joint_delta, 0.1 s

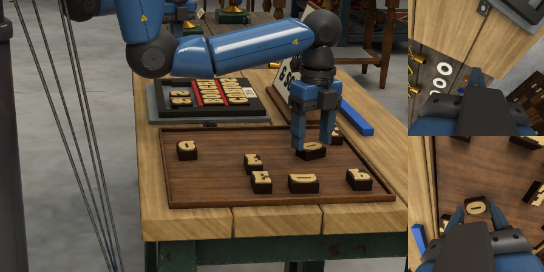R joints 24 4 99 0 -104 67, 427 -372 41, 0 0 -100, -100 3 0, 60. L joints 11 12 97 0 -109 -109, 495 299 81, 0 0 -100, -99 13 0, 0. Torso joints 739. Base. Camera -422 -1330 536, 49 79 -36, 85 -52 2

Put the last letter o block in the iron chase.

R500498478500523500482 B500500500
